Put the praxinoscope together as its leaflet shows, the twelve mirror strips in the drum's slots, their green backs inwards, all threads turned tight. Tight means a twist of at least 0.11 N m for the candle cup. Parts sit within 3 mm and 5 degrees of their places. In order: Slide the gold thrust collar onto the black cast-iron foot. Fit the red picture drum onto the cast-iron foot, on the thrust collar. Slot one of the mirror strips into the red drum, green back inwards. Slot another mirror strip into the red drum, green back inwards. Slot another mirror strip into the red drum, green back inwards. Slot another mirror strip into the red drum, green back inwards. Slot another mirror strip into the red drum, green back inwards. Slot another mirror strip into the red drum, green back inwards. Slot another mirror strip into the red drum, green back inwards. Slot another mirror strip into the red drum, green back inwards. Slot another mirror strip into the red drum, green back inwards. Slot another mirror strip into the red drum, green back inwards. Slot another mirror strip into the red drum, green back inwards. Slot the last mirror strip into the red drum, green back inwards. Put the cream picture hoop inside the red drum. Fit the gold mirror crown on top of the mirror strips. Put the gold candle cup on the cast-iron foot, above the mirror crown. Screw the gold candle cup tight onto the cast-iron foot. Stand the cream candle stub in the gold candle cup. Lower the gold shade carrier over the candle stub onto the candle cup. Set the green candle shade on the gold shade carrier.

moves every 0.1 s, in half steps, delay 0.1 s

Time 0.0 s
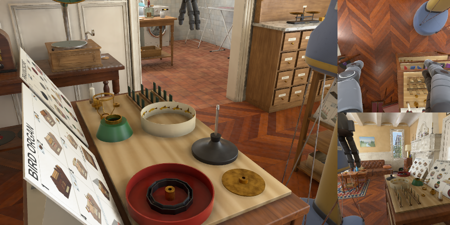C525 R520548620501600500533499406152t500408677i515590678m485590678e608425673

R502496498
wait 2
R504498501
hold
R502500500498502502500
R502500502
R501500504498502502500
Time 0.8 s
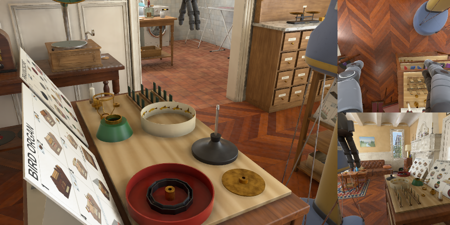C525 R520549620500600499532499405152t500408677i515590678m485590678e609426674

R499500504496502501500
R499500504e504524517
R501502504496500501500
R501504504496502501500
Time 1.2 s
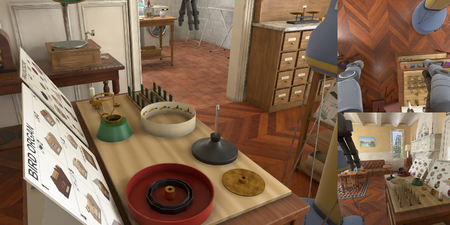C525 R519550621500600495531496405152t500408677i515590678m485590678e610430677

R501504506496502501500
R499504506496502501500e506528518
R499506506494502501500e506534520
R497508505494502501500e506534520
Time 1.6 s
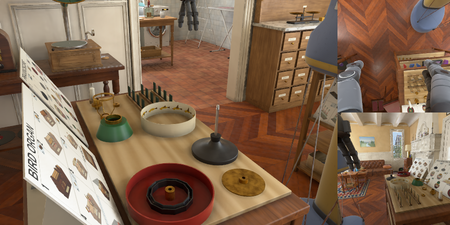C525 R518551623499600492530493405152t500408677i515590678m485590678e612435680

R497508505493504503500e508532520
R497508505493504503500e508536520
R497508505493502503500e506538520
R497512503492502500500e504540519
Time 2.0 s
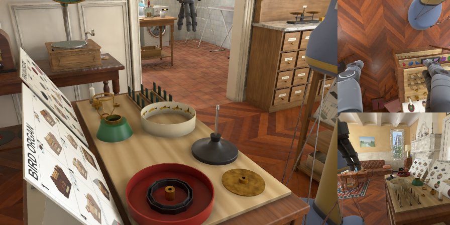C525 R517554624498599487528488405152t500408677i515590678m485590678e614442684

R496512501492502500500e504540519
R494514501491502502500e504544519
R492516500491502502500e502546519
R492516498491500502500e500546516
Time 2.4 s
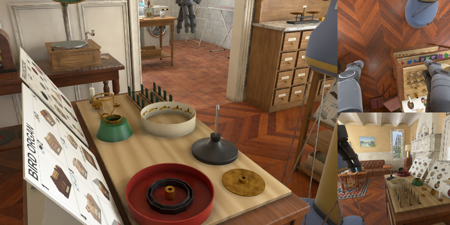C525 R515558625497598479527481406152t500408677i515590678m485590678e615450688

R491518496489500502500e498548516
R489518493489502502500e498550516
R490518491489500502500e496554516
R488520489491500502500e493552513
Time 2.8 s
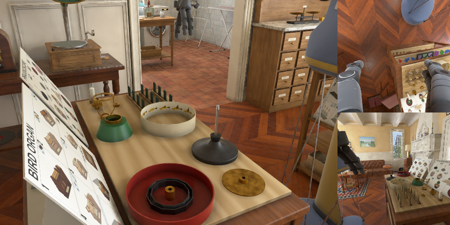C525 R512562623496596471527473407152t500408677i515590678m485590678e615461692

R487520487491500502500e490550510
R486520482489500502500e486552507
R484520480489498502500e486554507
R483520478489498502500e486552507
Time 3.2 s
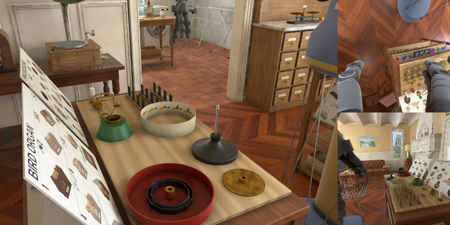C525 R509567620495594465527467409152t500408677i515590678m485590678e613472694

R483520476489498502500e485550505
R479520473489496502500e477552501
R478520468489496502500e474552498
R477518464489496502500e472548496
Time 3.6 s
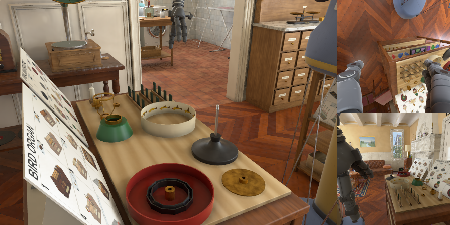C525 R504572615496590457530460413152t500408677i515590678m485590678e608483694

R476518462489496502500e474548498
R476516460491494502500e468550495
R475514457491494504500e467546491
R474514453491494502500
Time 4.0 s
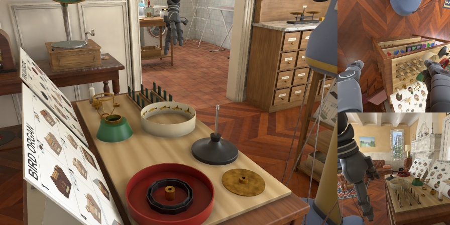C525 R498576607496587451534454418152t500408677i515590678m485590678e602493692

R473510449491494502500
R473508449491492504500
R471506446491492504500e461532483
R472504444493492503500e453528479
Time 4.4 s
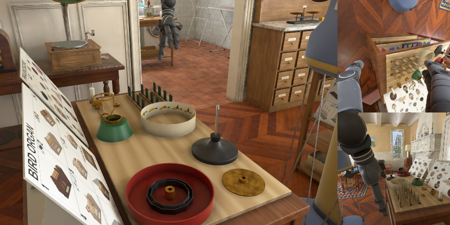C525 R492579596498583445539450423152t500408677i515590678m485590678e593501689

R470500442493492503500e452526475
R467498437493490505500e449526472
R467496435495490505500e447526470
R471494440497490505500e449516470
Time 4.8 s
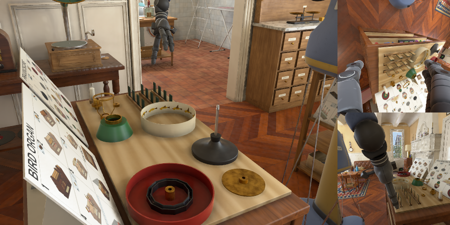C525 R484580583500580440545447428152t500408677i515590678m485590678e582506683

R473492439497490505500e452514469
R471488438497490505500e450512466
R473490437497490503500e449506464
R473486437497490503500e447498463
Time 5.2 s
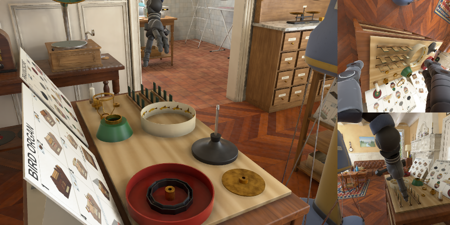C525 R478579570503579438552446434152t500408677i515590678m485590678e571508676

R475486439499490506500e447498463
R477490437501490506500e449496462
R481494438503490505500e450494458
R483496439503488503500e449492454
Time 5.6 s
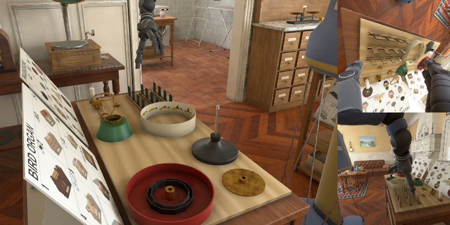C525 R472577557505579438559448438152t500408677i515590678m485590678e560507667

R485498439505488503500e445484453
R487504442507488504500e446484451
R490504444508488502500e452480448
R493510447510488502500e450476448
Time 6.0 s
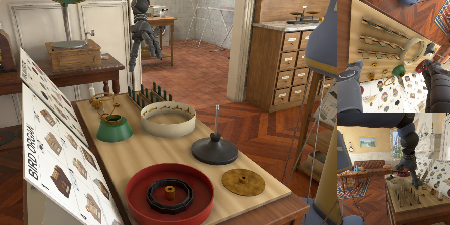C525 R468578544509581442566451442152t500408677i515590678m485590678e549503657

R495512452512488503500e450474448
R496510456514490503500e457472447
R494506462514490503500e459468448
R493506466514490503500e461464446
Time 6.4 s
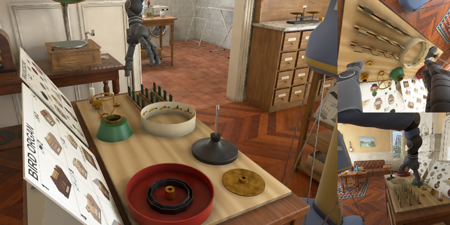C525 R466581535513586450571457444152t500408677i515590678m485590678e540496646

R493506470515490505500e464466449
R492502474515490505500e466466449
R490498479515490505500e469464448
R487496483515492505500e471458446
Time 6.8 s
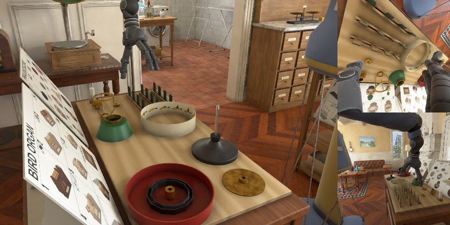C525 R464583529514591461576465446152t500408677i515590678m485590678e533488635

R489496485515492505500e475462449
R489490487515494505500e477462450
R487488493515494505500e478462450
R487488495513494505500e483460455
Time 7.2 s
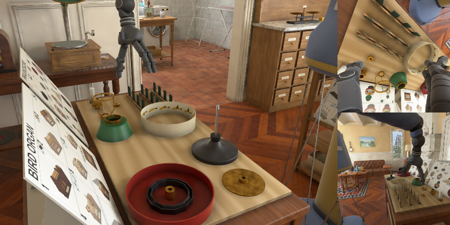C525 R461582527512595471581474447152t500408677i515590678m485590678e528479626

R486486497513494507500e485464458
R486484499513494507500e486468460
R485482501513496507500e488466460
R487484503513496505500e490466461
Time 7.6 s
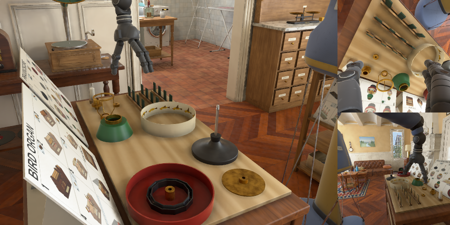C525 R457580527509598480584482449152t500408677i515590678m485590678e526471618

R487480503513496505500e490470461
R487482505513496507500e493470466
R487480505511498507500e495472468
R488482508509498504500e494476470
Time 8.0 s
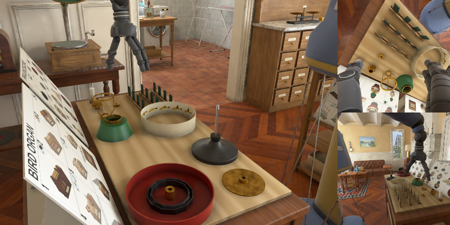C525 R453577529506599489586490450152t500408677i515590678m485590678e526463612

R490482506509498504500e494482472
R491482504509498506500e496482474
R491484504507498506500e497482477
R493482505505498503500
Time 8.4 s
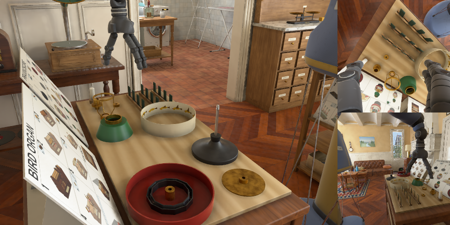C525 R450574531502600495587496451152t500408677i515590678m485590678e526458608

R495486505506500501500
R495488503505500503500
R498490502
R500490502e497494487
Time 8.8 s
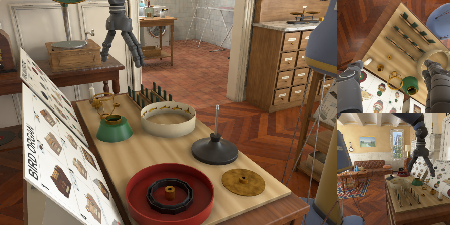C525 R448571532501600499587499451152t500408677i515590678m485590678e525456606

R502492500502500500500
R502494498
hold
hold
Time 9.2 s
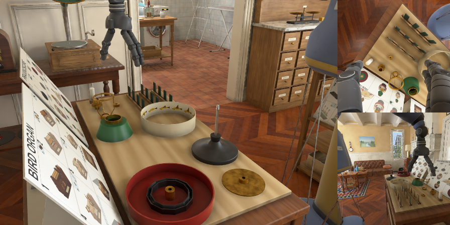C525 R448571532500600500587499451152t500408677i515590678m485590678e526454605

hold
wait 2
R505494497
R507494497
hold
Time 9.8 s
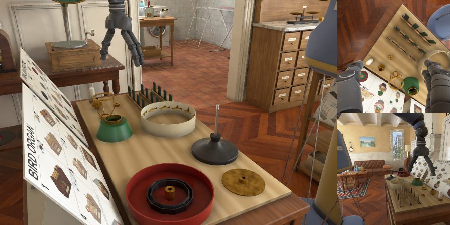C525 R448570532500600500587500451152t500408677i515590678m485590678e526454605

hold
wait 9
R499510496t500501500i500499500m500499500
R495524495t500510500i500490500m500490500
R490542491t500512500i500488500m500488500
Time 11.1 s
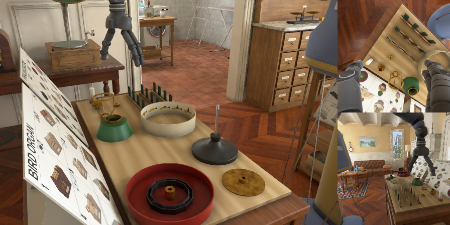C525 R448572532501600500587499451152t500409677i515589678m485589678e525456604

R486552491t500511499i500489499m500489499
R486558491t500508499i500490499m500490499
R486558491502498502500t500507500i500489500m500489500
R488558491t500506500i500488500m500488500e483538474
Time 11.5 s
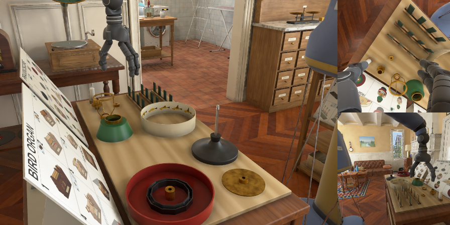C525 R444584530501600500587499451127t500424676i515573678m485573678e521463599

R488558491500500502500t500506500i500488500m500488500
R489560493t500507500i500488500m500488500e484558488
R493562496t500508500i500488500m500488500e485568495
R496562499t500509500i500488500m500488500
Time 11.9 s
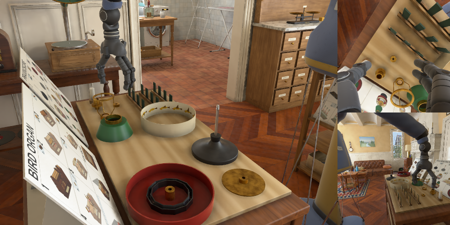C525 R441598528501600500587500452104t500432677i515558678m485558678e518474596

R500558498t500509500i500488497m500488497
R500546498t500509500i500488491m500488491
R502534498t500509500i500487485m500487485
R504514499t500509500i500488486m500488486
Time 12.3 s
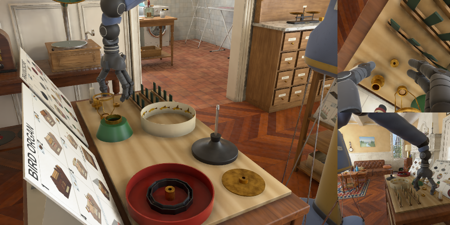C525 R440610528500600500587500451076t500443677i515542672m485542672e517481595

R504502499500500502500t500511494i500489491m500489491
Rt500512489i500497496m500497496
Rt500512485i500497499m500497499
Rt500513488i500498500m500498500
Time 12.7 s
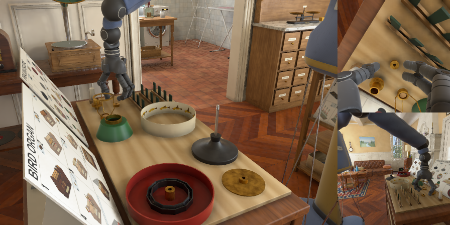C525 R440612528500600500587500451048t500460666i515531660m485531660e517481595

Rt500510492
Rt500504502i500496499m500496499
Rt500494504i500499500m500499500
Rt500498499
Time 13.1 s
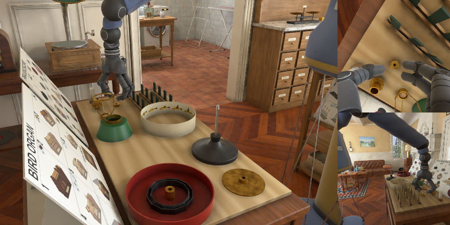C525 R440612528500600500587500451037t500468661i515528660m485528660e517481595

Rt500501496
Ri500501500m500501500
R502498498t500503499
R502506498t500503500
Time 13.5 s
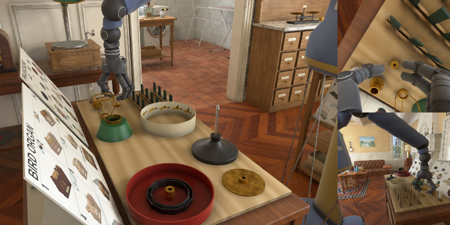C525 R440612528500600500587500451038t500468659i515528660m485528660e517481595

R503516497
R501526496
R499528496
R501526496
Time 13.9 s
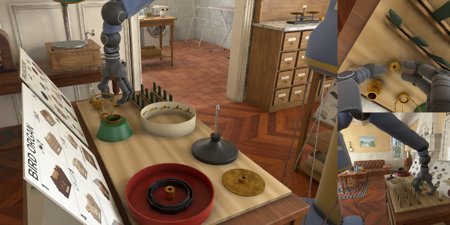C525 R440617528500600500587500451036t500470659i515528660m485528660e516485594

R503520497
R502510498
hold
hold
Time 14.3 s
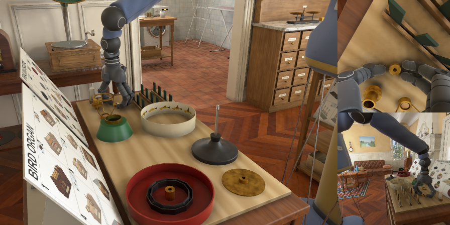C525 R440620527500600500587500451036t500470659i515528660m485528660e516487593

Rt500504500i500495500m500495500
hold
Rt500504500
Rt500503500i500496500m500495500
Ri500496500
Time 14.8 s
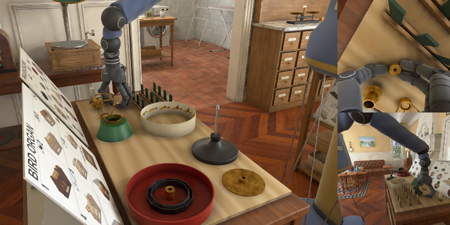C525 R440621527500600500587500451027t500474658i515524659m485524660e516487593

Rt500503500i500496500m500496500
Rt500503500i500496500m500495500
Rt500504500i500496500
Rt500499500i500496500m500499500
